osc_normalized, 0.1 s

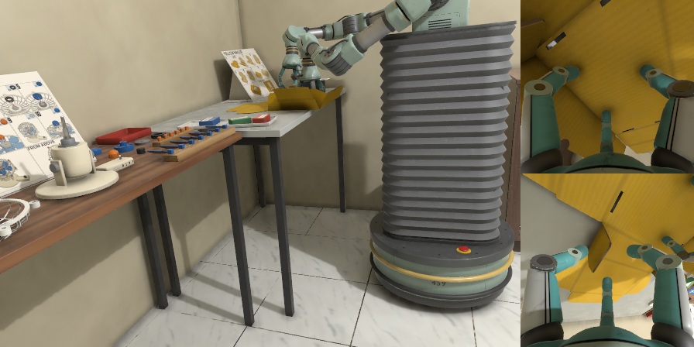R 646 -198 834, 1 27 -96, 4 96 27, 64, tips 0 -40 147, 35 20 146, -34 20 147. L 518 -54 782, 0 0 -100, 100 -5 0, 98, tips 0 60 147, 47 -26 147, -49 -30 147. Base. Camera 65 1673 1029, 37 -88 -30, -93 -36 -10

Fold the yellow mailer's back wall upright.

[0.000, -0.013, -0.017, -0.074, 0.004, 0.000, 0.23, 0.000, 0.009, 0.000, -0.006, -0.004, 0.000, 0.009, -0.005, 0.000, 0.013, -0.015, -0.017, 0.001, 0.005, 0.007, -0.46, 0.000, 0.000, 0.000, 0.000, 0.000, 0.000, 0.000, 0.000, 0.000, 0.000, 0.000, 0.000]
